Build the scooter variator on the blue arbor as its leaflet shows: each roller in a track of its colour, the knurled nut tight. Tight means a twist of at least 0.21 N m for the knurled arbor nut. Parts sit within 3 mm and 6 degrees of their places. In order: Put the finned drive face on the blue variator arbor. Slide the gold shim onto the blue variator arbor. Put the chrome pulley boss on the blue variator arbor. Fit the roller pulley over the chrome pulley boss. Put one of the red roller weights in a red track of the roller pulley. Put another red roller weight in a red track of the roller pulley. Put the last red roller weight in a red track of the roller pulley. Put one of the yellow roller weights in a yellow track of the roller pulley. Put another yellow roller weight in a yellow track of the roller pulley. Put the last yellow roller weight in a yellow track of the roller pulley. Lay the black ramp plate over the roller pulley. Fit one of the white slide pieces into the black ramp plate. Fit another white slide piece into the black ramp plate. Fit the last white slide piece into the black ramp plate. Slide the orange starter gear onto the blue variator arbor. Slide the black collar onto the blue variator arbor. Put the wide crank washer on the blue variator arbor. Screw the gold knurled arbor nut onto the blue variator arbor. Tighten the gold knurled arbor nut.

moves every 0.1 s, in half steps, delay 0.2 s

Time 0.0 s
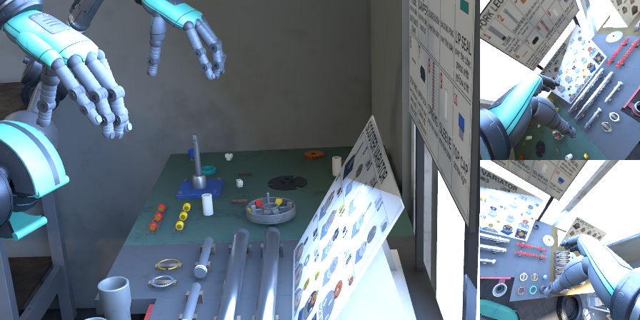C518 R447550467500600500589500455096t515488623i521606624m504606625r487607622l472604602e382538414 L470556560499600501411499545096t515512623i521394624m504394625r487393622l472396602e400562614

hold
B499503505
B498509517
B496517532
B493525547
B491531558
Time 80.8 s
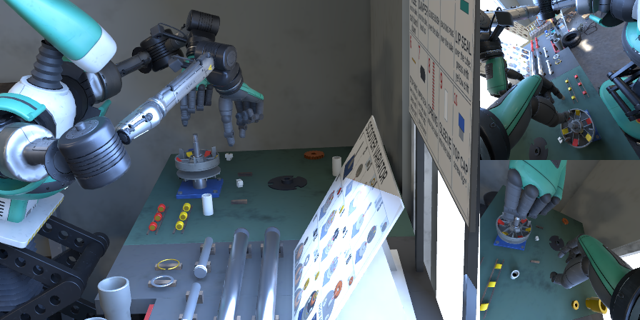C518 R490607626497600502543499590023t515520624i515573626m507544574r490540566l479539559e433583540 L459603650481598501503499600018t515477625i515431626m507457574r490460566l479461560e442579748

L472592423498502513500t501490498i501506498m500500499r500500499l501500499
R500498500 L475588435497502510500t500504502i499490503m500500502r500500501l500500501e530532455
L480576446499500509500i499492502m500500501e522524462
L485554462499500504500r500500501l500500501
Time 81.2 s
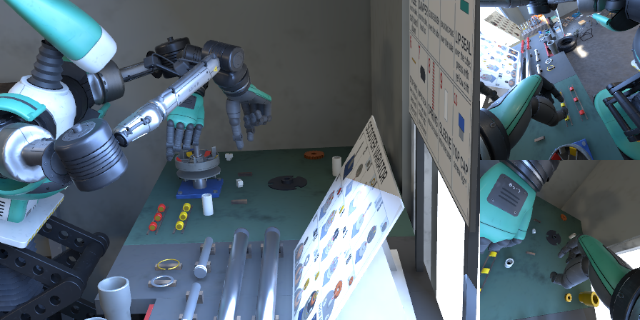C518 R493606621500600500541500591023t515520624i515573626m507544574r490540566l479539559e432583539 L451619631470596502504499600005t515469623i516441623m506457573r490459565l479461559e451584735

L490536476499500502500
L495520487499500502500
hold
hold
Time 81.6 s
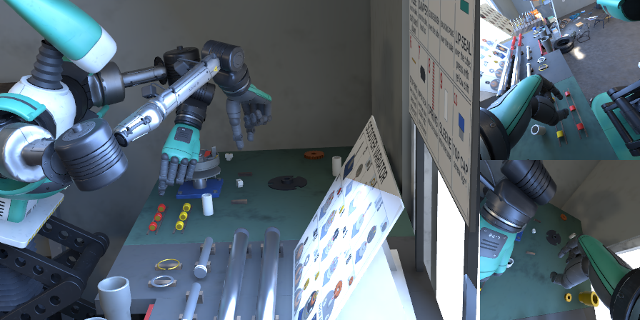C518 R493607621500600500541500591023t515520624i515573626m507544574r490540566l479539559e432583539 L447631622466594502505499600012t515472624i515434625m506456574r490460566l479461560e455588728

hold
hold
L492518501500502500500
L483540503500504500500
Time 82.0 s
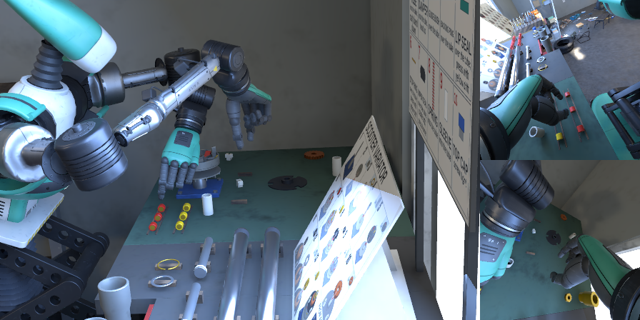C518 R493606621500600500541500591023t515520624i515573626m507544574r490540566l479539559e432583539 L447632621466594502505500600012t515473624i515434625m506456574r490460566l479461560e456589728

L479552505500504500500
L482552504498504499500e499518504
L488540503
L496526502
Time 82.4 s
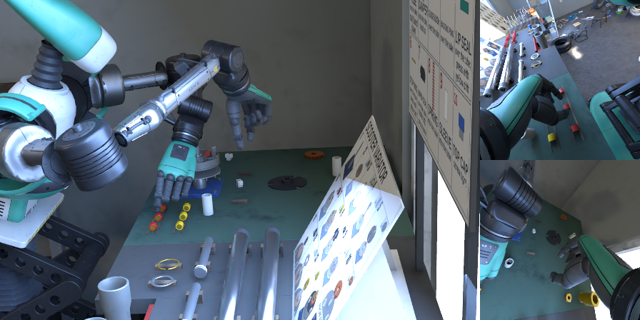C518 R493607621500600500541500591023t515520624i515573626m507544574r490540566l479539559e432583539 L444641622465594503507500600012t515473624i515434625m506456574r490460566l479461560e455592728

L500512500
hold
Lt499500500
hold
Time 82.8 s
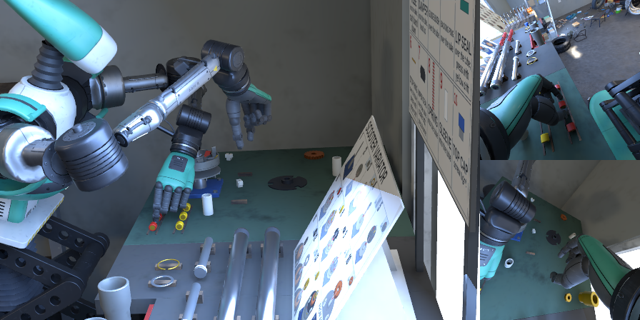C518 R493606621500600500541500591023t515520624i515573626m507544574r490540566l479539559e432583539 L443646622466594502508500600012t516473624i515434625m506456574r490460566l479461560e455595728

Lt499496500i499503500
Lt500494500i500505500
Lt500495500i500505500
Lt500495500i501505500
Lt500495500i501505500
Lt500495500i501505500
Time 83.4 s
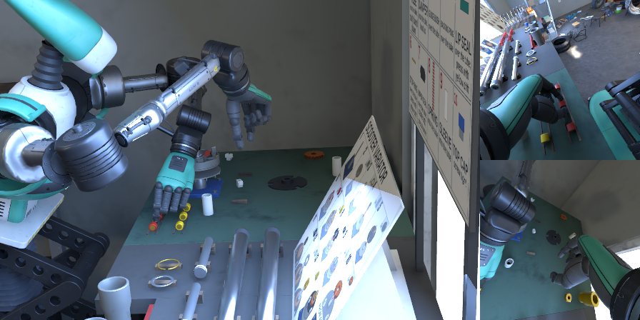C518 R493607621500600500541500591023t515520624i515573626m507544574r490540566l479539559e432583539 L443646622466594502508500600006t515468625i515438626m506457574r490460566l479461560e455594728

Lt500498499i500503499
Lt500494497i501507497m500500498r500500499l500500499
Lt501489496i502510496m500500497r500500497l500500497
Lt501488496i502510496m500500497l501500497
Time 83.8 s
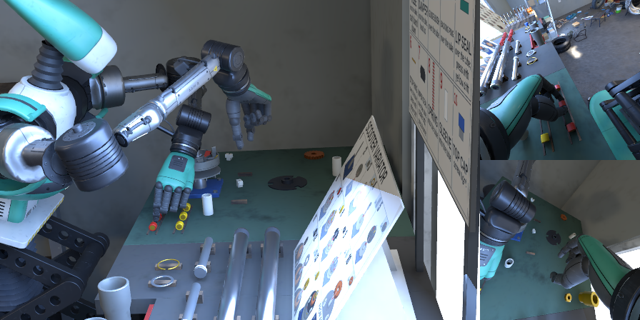C518 R493606621500600500541500591023t515520624i515573626m507544574r490540566l479539559e432583539 L443646622466594502508500600002t515466625i516441626m506457574r490460566l479461560e455594728

Lm500500497r500500497
Lt500493498i500507498m500500497r500500497l501499498
Lt501496499i500504499m500500497l500500498
Lm500500497r500500497l500500498
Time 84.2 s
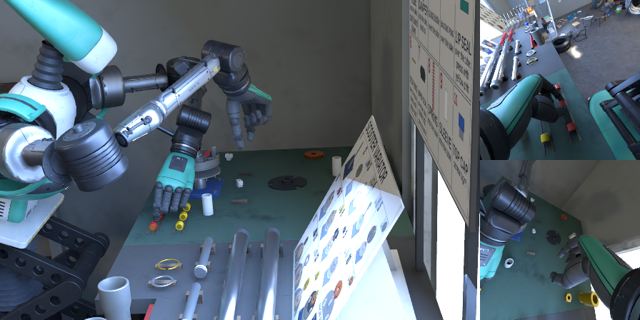C518 R493607621500600500541500591023t515520624i515573626m507544574r490540566l479539559e432583539 L443646622466594502508500600001t515465624i517442625m506456571r490460563l479461557e455595728

Lm500500497r500499498l500499498
L500496500
L502476504500504497500
L506452512497512493500
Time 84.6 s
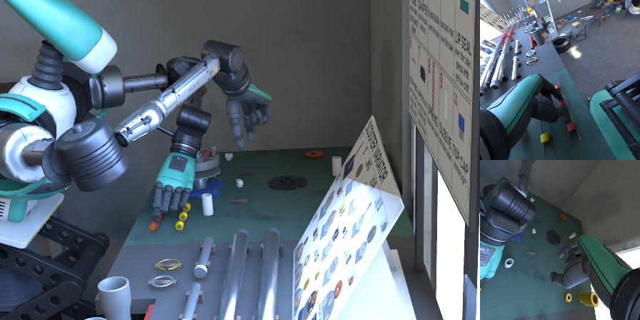C518 R493606621500600500541500591023t515520624i515573626m507544574r490540566l479539559e432583539 L443646622466594502508501600001t516465624i516441625m506456567r490460560l479460554e455595728

L515434530493528483500
L527422549489544475500t500495499m500500501e487478525
L533412561486554468500t501494498i501506498m500499500e485474528
L537408566484558464500t501492498i501508498m500500499r499499499l500500499e484476526
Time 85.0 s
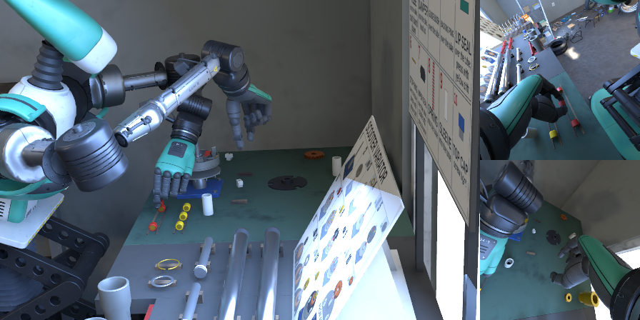C518 R493606621500600500541500591023t515520624i515573626m507544574r490540566l479539559e432583539 L445637625473596503519502598002t516465624i516441625m506456566r490459559l479459553e454592730

L539414570483560466500t501491497i501509497m500499498r499499498e483484527
L542422575482562467500t501490497i501510497m500500497l500499498e482490529
L550448585478562469500t501489496i502511496r500499498e476506537
L555480588477558474500t501489497e472520542
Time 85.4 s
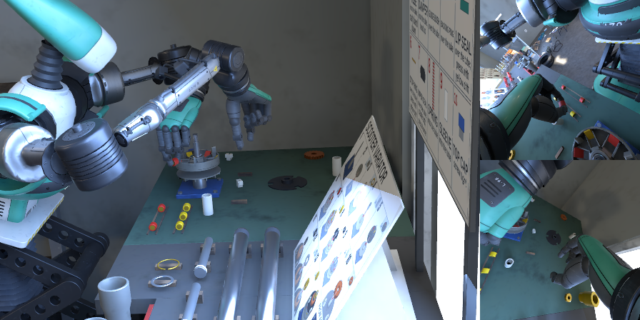C518 R493606621500600500541500591023t515520624i515573626m507544574r490540566l479539559e432583539 L454618639499600496558504582001t516465624i516441625m507456565r490458558l479459553e450587737

L545520571483542483500
L529550545490526490500m500499499r500499499
L513552519495512497500
L504536505498504499500
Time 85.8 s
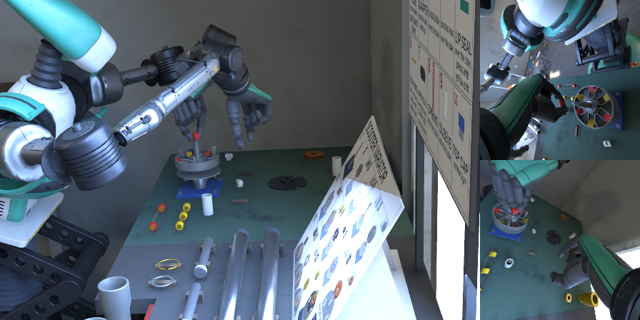C518 R493607621500600500541500591023t515520624i515573626m507544574r490540566l479539559e432583539 L465613656513596477585501553001t515465624i516442625m507456563r490457557l478458551e445591746

L500518500
hold
hold
hold
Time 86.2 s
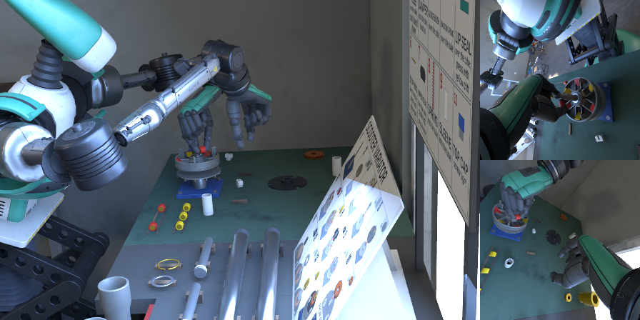C518 R493606621500600500541500591023t515520624i515573626m507544574r490540566l479539559e432583539 L467621658514595474588500548001t515465624i516442625m507455563r490457556l478458551e443595748

hold
L498508496500496500500
L496518492500492500500
L496524495
L498524499
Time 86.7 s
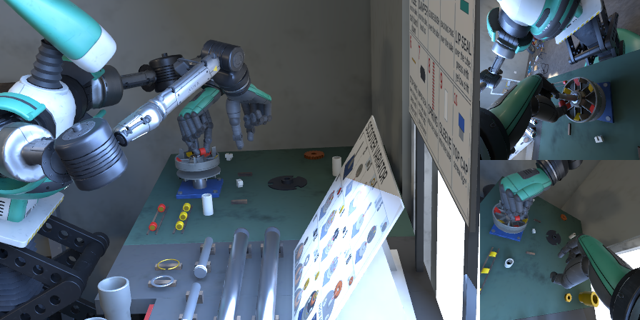C518 R493606621500600500541500591023t515520624i515573626m507544574r490540566l479539559e432583539 L467623657514596474587500549001t515465624i516442625m507455562r490457556l478458551e443595748

L500520500
L500514500
L500508500
Le499494502
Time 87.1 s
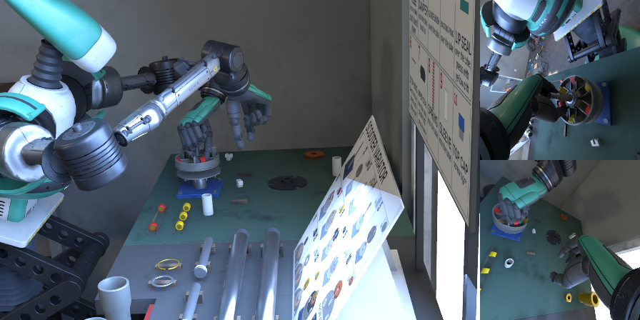C518 R493607621500600500541500591023t515520624i515573626m507544574r490540566l479539559e432583539 L466628657515595474586500551001t515465624i516442625m507455562r490457556l478458551e442597748

hold
hold
L500500500
hold
